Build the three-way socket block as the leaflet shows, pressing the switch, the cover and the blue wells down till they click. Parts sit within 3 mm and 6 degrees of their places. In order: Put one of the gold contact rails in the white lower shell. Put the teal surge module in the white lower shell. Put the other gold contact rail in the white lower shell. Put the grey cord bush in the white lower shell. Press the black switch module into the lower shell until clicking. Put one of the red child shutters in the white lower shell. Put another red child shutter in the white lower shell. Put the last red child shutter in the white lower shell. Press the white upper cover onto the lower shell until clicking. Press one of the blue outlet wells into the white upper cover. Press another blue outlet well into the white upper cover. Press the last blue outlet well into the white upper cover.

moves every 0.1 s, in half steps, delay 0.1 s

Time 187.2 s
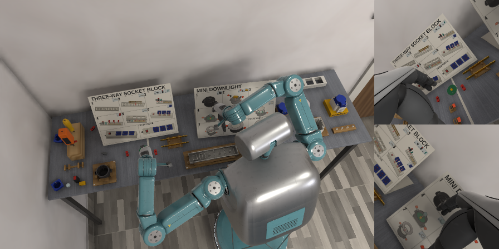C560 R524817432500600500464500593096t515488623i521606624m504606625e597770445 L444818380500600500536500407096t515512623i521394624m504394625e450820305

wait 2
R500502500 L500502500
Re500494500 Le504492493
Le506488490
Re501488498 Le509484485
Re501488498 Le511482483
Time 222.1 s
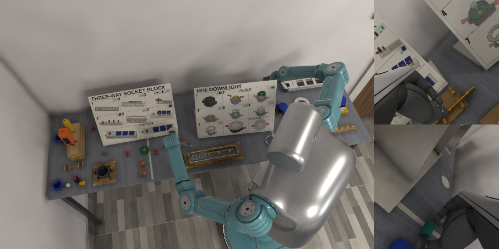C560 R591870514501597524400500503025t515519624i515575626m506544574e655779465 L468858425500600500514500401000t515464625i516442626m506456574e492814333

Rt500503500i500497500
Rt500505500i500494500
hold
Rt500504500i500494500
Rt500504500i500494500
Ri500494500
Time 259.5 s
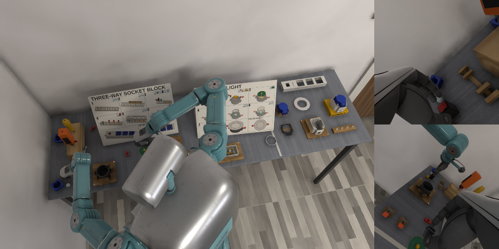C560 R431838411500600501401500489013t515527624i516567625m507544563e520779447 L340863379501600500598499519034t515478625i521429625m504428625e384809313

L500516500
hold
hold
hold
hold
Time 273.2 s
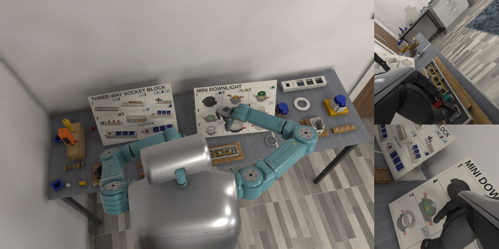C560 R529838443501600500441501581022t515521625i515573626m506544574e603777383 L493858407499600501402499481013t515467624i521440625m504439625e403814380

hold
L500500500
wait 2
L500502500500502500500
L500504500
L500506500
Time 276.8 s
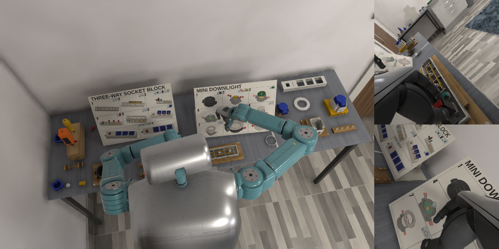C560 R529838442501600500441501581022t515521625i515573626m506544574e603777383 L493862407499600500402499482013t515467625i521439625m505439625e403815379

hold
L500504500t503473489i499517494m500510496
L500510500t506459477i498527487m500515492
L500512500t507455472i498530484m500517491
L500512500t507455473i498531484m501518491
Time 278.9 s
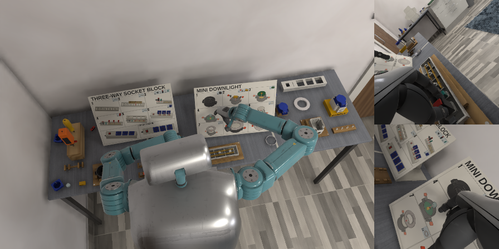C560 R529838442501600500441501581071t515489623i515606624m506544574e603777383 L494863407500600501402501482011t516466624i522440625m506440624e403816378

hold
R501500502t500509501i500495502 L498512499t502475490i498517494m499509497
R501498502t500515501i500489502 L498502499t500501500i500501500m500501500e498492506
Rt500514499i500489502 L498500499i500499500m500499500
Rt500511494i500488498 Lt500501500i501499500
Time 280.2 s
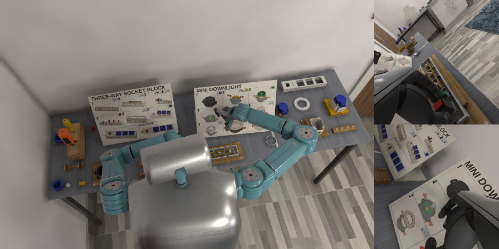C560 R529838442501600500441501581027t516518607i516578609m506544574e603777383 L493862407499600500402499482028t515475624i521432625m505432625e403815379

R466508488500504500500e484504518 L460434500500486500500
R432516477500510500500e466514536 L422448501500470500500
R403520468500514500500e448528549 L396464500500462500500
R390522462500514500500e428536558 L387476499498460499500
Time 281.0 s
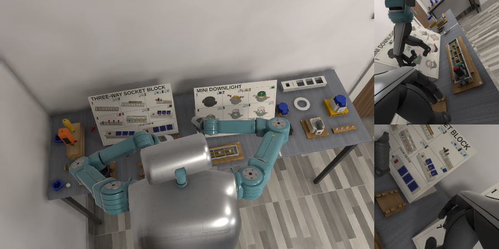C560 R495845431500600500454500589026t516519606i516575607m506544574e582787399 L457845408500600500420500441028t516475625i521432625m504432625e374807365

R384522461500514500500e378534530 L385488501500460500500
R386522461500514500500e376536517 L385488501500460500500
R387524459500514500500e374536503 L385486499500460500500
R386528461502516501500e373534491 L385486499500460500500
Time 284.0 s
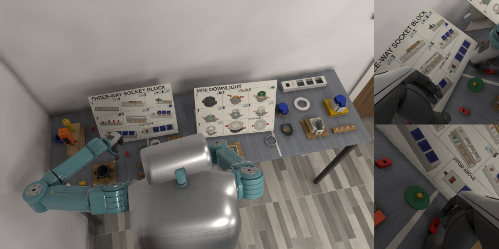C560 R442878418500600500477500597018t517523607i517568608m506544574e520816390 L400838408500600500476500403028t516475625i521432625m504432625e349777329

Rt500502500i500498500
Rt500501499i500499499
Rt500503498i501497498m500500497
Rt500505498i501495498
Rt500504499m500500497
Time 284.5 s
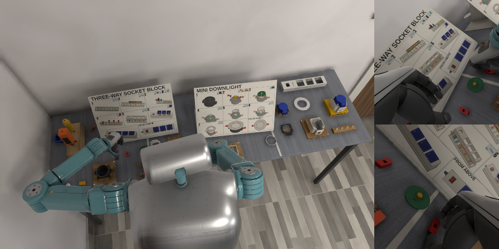C560 R442878418500600500477500597016t517524606i517566607m506544574e520816390 L400838408500600500476500403028t516475625i521432625m504432625e349777329

Rt500505499i501494499m500500497
Rm500500497
Rm500500497
Rm500500497
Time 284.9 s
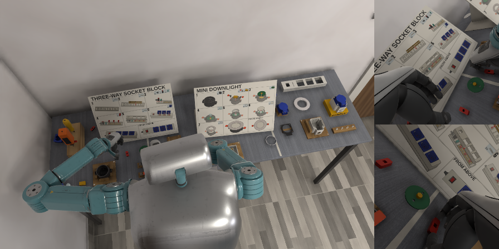C560 R442878418500600500477500597014t517526607i518566608m506544569e520816390 L400838408500600500476500403028t516475625i521432625m504432625e349777329

Lt500503501i500494502m500504498
Rm500500497 Lt499515502i498482503m501516486
Lt500528500i496470500m501521470
Rm500500497 Lt500532498i495470497m502518459
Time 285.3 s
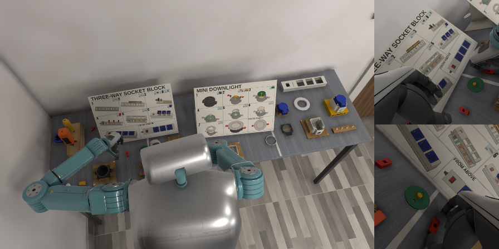C560 R442878418500600500477500597014t517526607i518566608m506544566e520816390 L400838408500600500476500403033t515480626i521425628m504439621e349777329

Lt500523497m501508466
hold
Rm500501499 Lt500504499m500500492
Lm500500497
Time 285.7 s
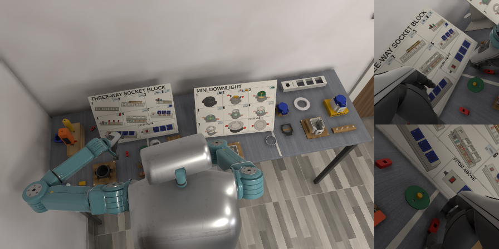C560 R442878418500600500477500597014t517526607i518566608m506544563e520816390 L400838408500600500476500403069t515510624i516397625m506456579e349777329

R500496500 Lt500498501i499504501
R502466501 Lt500492501i499509501
R506432500 L500498500t500488501i499512500
R529414500 L500496500t500487501i500507499
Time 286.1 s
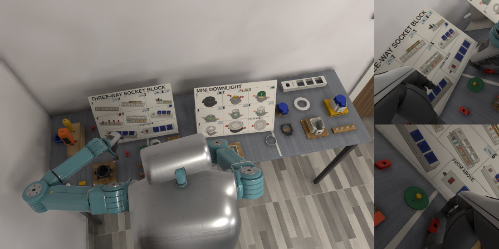C560 R442875418500600500477500597015t517526607i518566608m506545562e520815391 L400838408500600500476500403065t515510624i515403626m506456574e349777329

R554414500500502500500e555476538 L502504501500498500500i500504497
R584432500e579482535 L505534506500482500500i500506490
R604454500500502500500e597490525 L509564513500466500500t500499497i501511482
R615474501498504499500e609494514 L510584516500454500500t500496493i501510485
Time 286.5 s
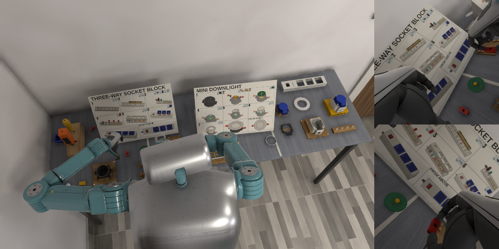C560 R450859417500600501477499597015t517526607i518566608m506545562e532811397 L400839409500600500478500402047t515496626i515411625m506456574e349779330

R617488500e612494503 L512590516500448500500t500491486i500502493
R618496498e615492493 L512586514499452502500t500490484i500503498
R618500498501502498500e615486485 L509574513499458502500t501491488
R617502500e616480475 L504544507502474501500t500494501i501507497m500500499
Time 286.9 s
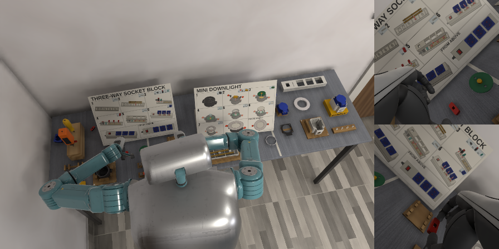C560 R474854417499600500479500598015t517526607i518566608m506545562e557809398 L402857412501600500512499401034t516489615i516422609m506456574e355796337

R617502500498504499500e617474466 Lt500501500i500501499m501500500
R618502498e616468456 Lt500499498i500501500
R618502498e612462446 Lt500491495i501508498m500500499
R617506500501502498500e607454438 Lt500502498i500499501m499500500
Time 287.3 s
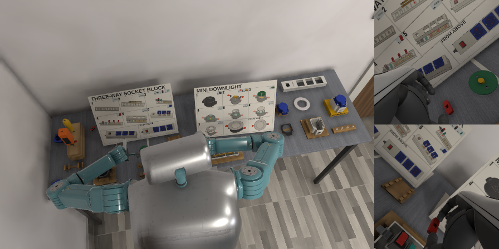C560 R503854416499600500481500598015t517526607i518566608m506545562e582804390 L403865413501600500528500404027t516483609i517426607m507456574e358802338

R615512499e597450429 Lt501499499i500499501
R613524501500504500500e585450426 Lt500503500i499494502m500500501
R605536498e568456429
R579550501e538476449 Li500498500
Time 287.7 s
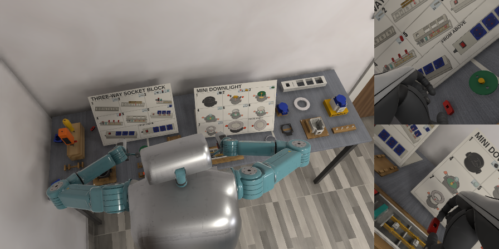C560 R528857416500600500483500598015t517526607i518566608m506545562e603794375 L403865413501600500527500404024t516480607i517427608m506456574e358802338

R548556500
R523538501
hold
hold
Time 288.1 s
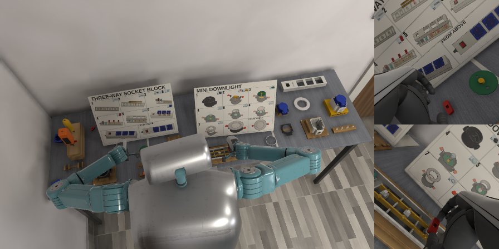C560 R540866415500600500483500599015t517526607i518566608m506545562e609791367 L403865413500600500527500404026t516481607i517425608m506456574e358802338

hold
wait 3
R498500501
hold
R500500500
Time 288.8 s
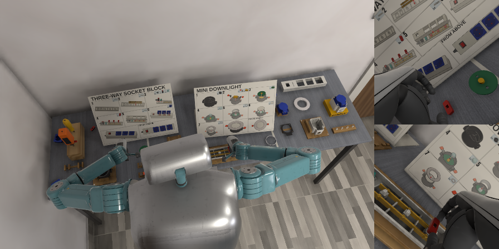C560 R540867416500600500483500599015t517526607i518566608m506545562e608791367 L403865413500600500527500404026t516481607i517425608m506456574e358802338

hold
L500504500
L496522507
L490540512
L490546512
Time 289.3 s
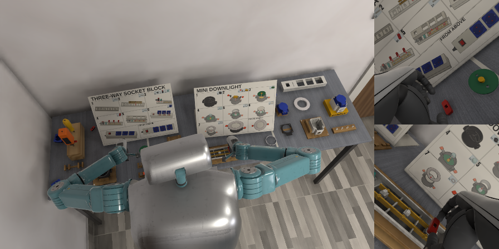C560 R540867415500600500483500599015t517526607i518566608m506545562e608791367 L402868414500600500527500404026t516481607i517425608m506456574e359803338

L493544508499500502500
L497538503
L500530500
L500516500
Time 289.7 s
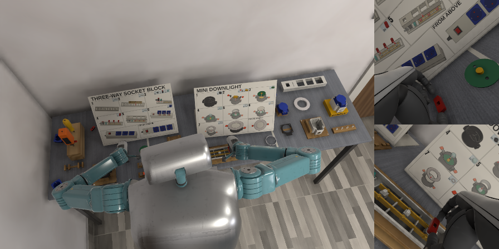C560 R540867416500600500483500599015t517526607i518566608m506545562e608791367 L401877416500600500527500404026t516481607i517425608m506456574e361807339

hold
Rt501504498i500493497
hold
Lt501497499i500503500
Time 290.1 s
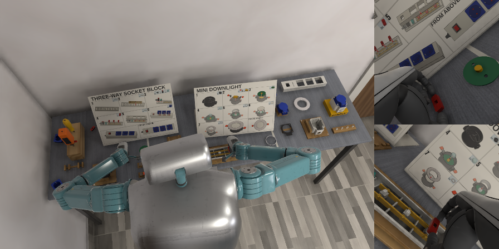C560 R540867416500600500483500599015t518526607i517566608m506545562e608791367 L401878416500600500527500404026t516481607i517425607m506456574e362808339

Lt501495499i500505500
hold
Lt500497500i500505500
Li501504501
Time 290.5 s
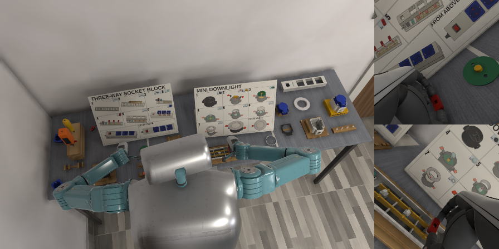C560 R540867416500600500483500599015t518526607i517566608m506545562e608791367 L401878416500600500527500404020t517477606i517429607m506456574e362808339

Li500504501
Lt500498500i500505500
Lt500501500i500501500
Lt500499499i500502499m500500499
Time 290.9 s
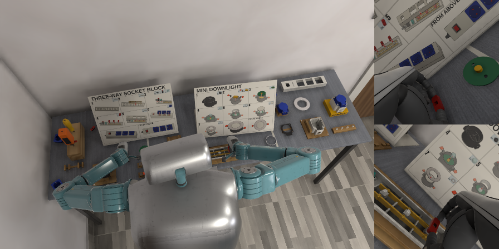C560 R540867416500600500483500599015t518526607i517566608m506545562e608791367 L401878416500600500527500404016t517476606i517434608m506456574e362808339

L500504500t501496499i501503498m500500497
L500502500t501495499i501505498
Lm500500497
Lt500495499i501506499m500500497
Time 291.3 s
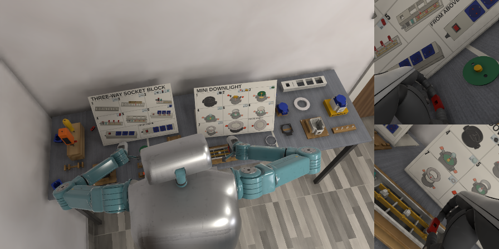C560 R540867415500600500483500599015t518526607i517566608m506545562e608791367 L401878416500600500527500404015t517475606i518434607m506456572e362808339

L500502500m500500497
Lm500500497
Lt500495498m500500497
hold
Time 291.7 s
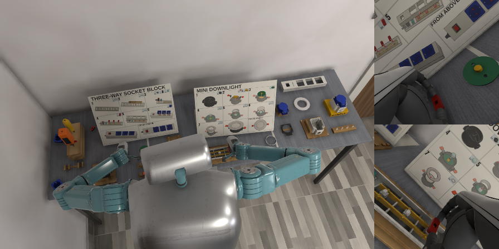C560 R540867415500600500483500599015t518526607i517566608m506545562e608791367 L401878416500600500527500404014t517474607i518434608m506456568e362808339

Lm500500497
R499506502500494500500
R501510502500490500500
R501512502500492500500 Lm500499498
R499512502
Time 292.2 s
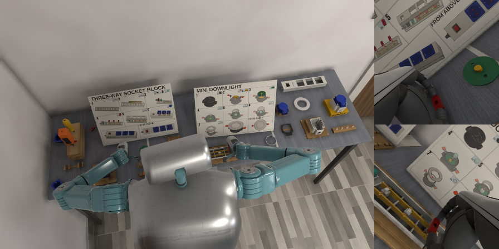C560 R540868416500600500480500598015t518526607i517566608m506545562e609791367 L401878416500600500527500404014t517474607i518434608m506456565e362808339

R499512502
R500512500
R500510500
R500508500t499503499
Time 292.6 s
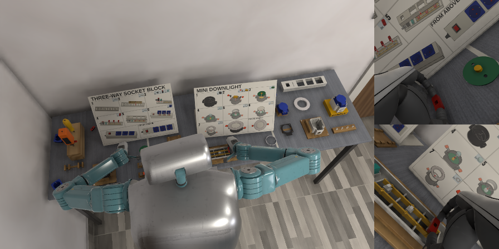C560 R540870416500600500478499598014t518526606i517566608m506545562e608792367 L401878416500600500527500404015t518474607i518434608m506455563e362808339

R500506500
hold
hold
hold
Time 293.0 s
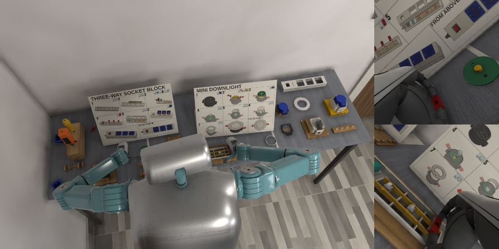C560 R540871416500600500478500598014t518526607i517566607m506545562e608792367 L401878416500600500527500404015t518474607i518434608m506455563e362808339

R500498500
R500494500500502500500
R504494501500508500500
R506496502500512500500
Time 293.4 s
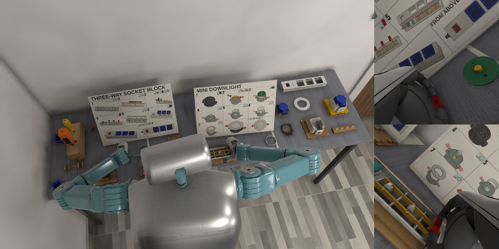C560 R540870416500600500479500598014t518526607i517566608m506545562e608792367 L401878416500600500527500404015t518474607i518434608m506455563e362808339

R504500501500510500500
R502504501
hold
hold
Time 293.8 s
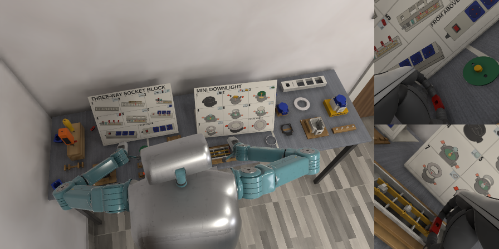C560 R541870416500600500485500599014t518526607i517566608m506545562e608793367 L401878416500600500527500404015t518474607i518434608m506455563e362808339

hold
R498500499500496500500
R498502499500494500500
R498502499
R500504500
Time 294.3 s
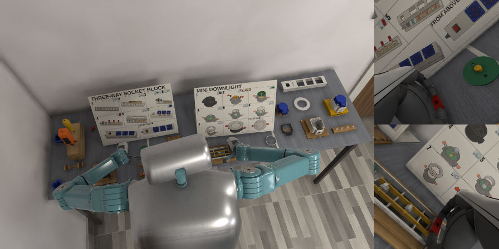C560 R541871416500600500483500598014t518526607i517566608m506545562e608792367 L401878416500600500527500404015t518474607i518434608m506455563e362808339

R500504500
R500506500
hold
hold
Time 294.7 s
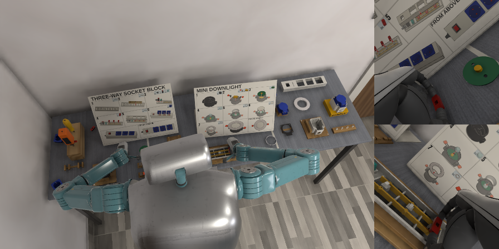C560 R541871416500600500482500598014t517526607i517566608m506545562e608793367 L401878416500600500527500404015t518474607i518434608m506455563e362808339

Ri501495498
Rt500501500i501498500
Rt500499500i500501500
Rt500498500
Rt500497500i500502500
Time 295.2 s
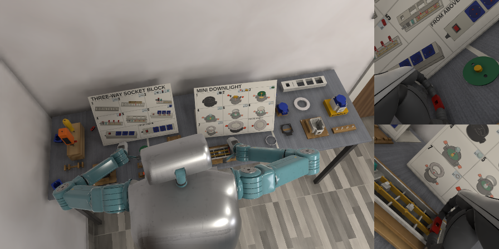C560 R541871416500600500482500598015t517526607i518567608m506545562e608793367 L401878416500600500527500404015t518474607i518434608m506455563e362808339

Ri499503500
Rt499494500i499507500m500500502
Rt499492501i499509500m500499506
Rt499492501i499510500m500498507
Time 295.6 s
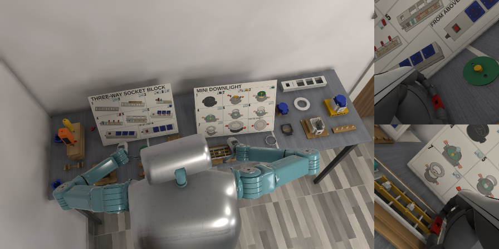C560 R541872416500600500482500598018t517524605i517568607m506545564e608793367 L401878416500600500527500404015t518474607i518434608m506455563e362808339

Rt499491502i498511501m500499507
Rt499489501i498512502m500500506
Rt500488501i498513502
Rt500487501i497514503
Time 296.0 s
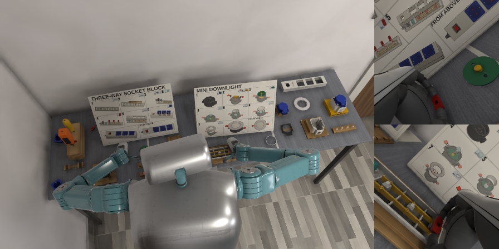C560 R541871416500600500482500598017t517524606i517569605m506543573e608793367 L401878416500600500527500404015t518474607i518434608m506455563e362808339

Rt500485501i497516503m500500501
Rt500484501i497517503
Rt500490501i499508504
Rt500496500i499503502
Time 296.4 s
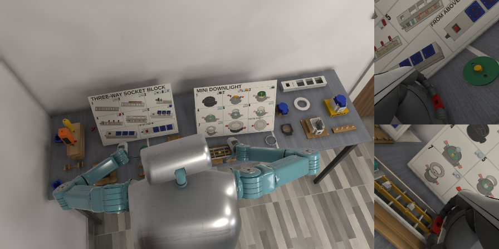C560 R541871416500600500482500598016t517524606i517568605m506543574e608793367 L401878416500600500527500404015t518474607i518434608m506455563e362808339

Rt500497500i499502502
Rt500498500
Ri500500501
Ri500498500
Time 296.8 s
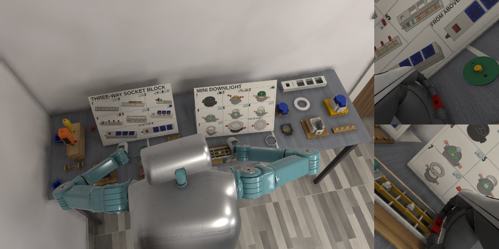C560 R541871416500600500482500598016t517524605i517568607m506543574e608793367 L401878416500600500527500404015t518474607i518434608m506455563e362808339

Rt500501500i500497499m500500497
Rt500502500
Rt500500501i500498500m500500497
Rt500498501i500499501m500500497
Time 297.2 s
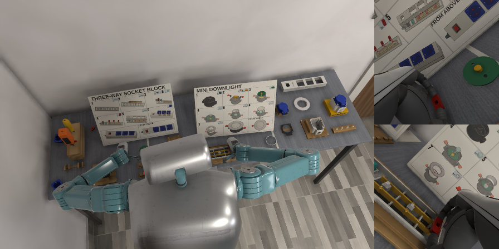C560 R541871416500600500482500598015t517525605i517567607m506543571e608793367 L401878416500600500527500404015t518474607i518434608m506455563e362808339

Rm500500499
R500500500m500500501
R500498500
Lt499495497
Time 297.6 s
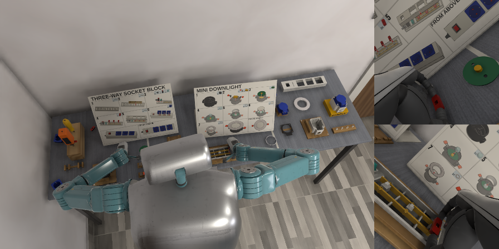C560 R541871416500600500482500598017t517523606i517566608m506543570e608793367 L401878416500600500527500404015t518474607i518434608m506455563e362808339

Rm500500501
R500500500m500500501
hold
hold
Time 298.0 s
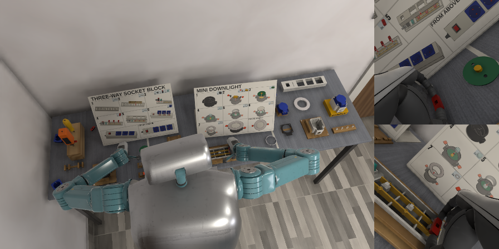C560 R541871416500600500482500598017t517522606i517566608m506543572e608793367 L401878416500600500527500404015t517474606i518433608m506455563e362808339

hold
R499498502
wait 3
Rm500500501
R501500502t500499500i500503500
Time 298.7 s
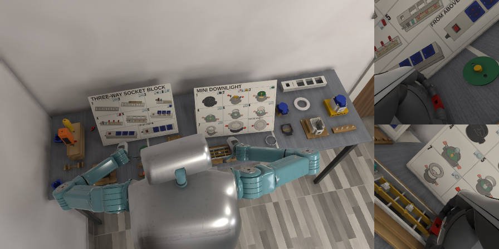C560 R541871416500600500482500598017t517522606i517566608m506543572e608793367 L401878416500600500527500404015t517474606i518433608m506455563e362808339

Rt499498500i499507500m500500502
Rt500498500i499507500
hold
Rt500499500
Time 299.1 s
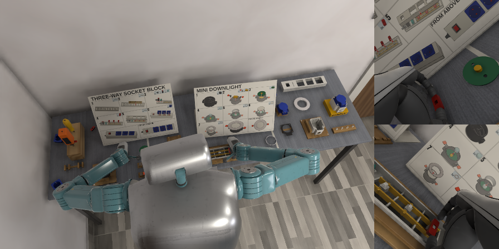C560 R541871416500600500482500598022t516521606i517573608m506543574e608793367 L401878416500600500527500404015t517474606i518433608m506455563e362808339

hold
R500498500
hold
R500496500
hold
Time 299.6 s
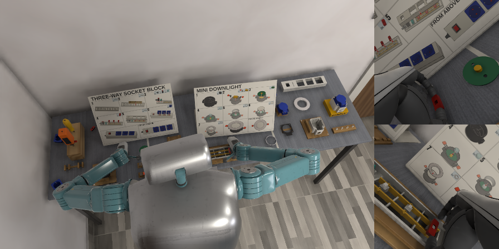C560 R541870416500600500482500598024t516520606i516574608m506543574e608792367 L401878416500600500527500404015t517474606i518433608m506455563e362808339

hold
hold
R499468502 L500468500
R501436504500498500500 L506432500
R512416516500496500500 L529412500
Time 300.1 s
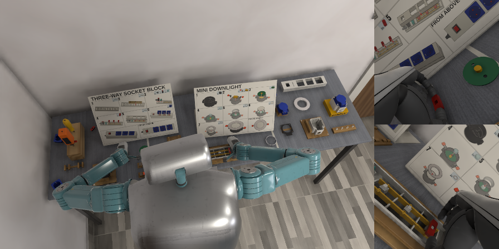C560 R541868416500600500482500598024t516520606i516574608m506543574e609791367 L401875415500600500527500404015t517474606i518433608m506455563e361807339

R522408532500496500500 L559414499498502499500
R530408545500494500500 L586432499
R534412552500494500500 L603456498500502500500e545538558
R537414557500494500500 L612476496500504500500
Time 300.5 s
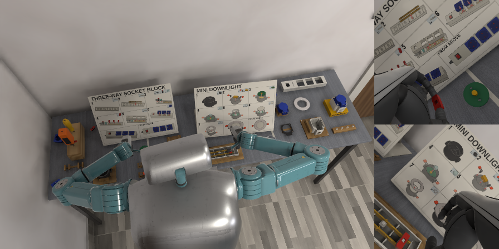C560 R545848422500600500479500598024t516520606i516574608m506543574e613781364 L413858415500600500527500404015t517474606i518433608m506455563e363807344

R538416560500494500500 L616486497
R540418560499494502500 L618494496500502500500
R539422558500494500500 L618496498500502500500
R535432550500496500500 L616500498500504500500e596536556
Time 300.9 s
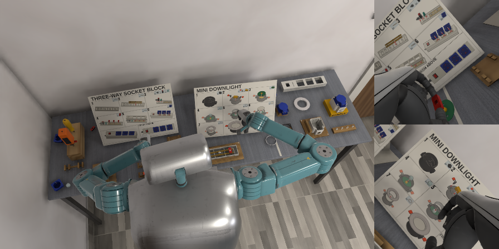C560 R554830435499600500475500597024t516520606i516574608m506543574e614774362 L438854414500600500525500403015t517474606i518433608m506455563e379818357

R527446542500496500500e497486511 L616500498e598526551
R516470524 L616500498500502500500e602520543
L618498496e606514536
L617500494500504500500e606510530
